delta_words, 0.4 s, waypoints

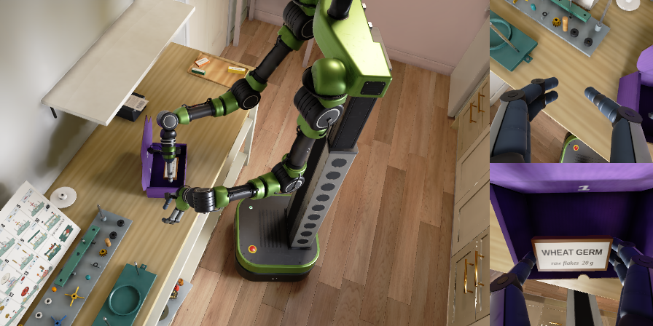R -183 1483 1043, 0 100 1, -10 -1 99, 106, tips 0 -61 147, 12 63 147, -12 62 148. L -169 1433 793, -57 81 -12, -20 0 98, 39, tips 0 29 145, 12 -28 146, -12 -28 146. Base. Camera 2434, 7 80 59, 100 -9 0

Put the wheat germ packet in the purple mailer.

R down 68 near 12 tipaway 0 close 15t500507501i500490502m500495501 L right 0 close 1t500499500i500500500m500500500 B500500500
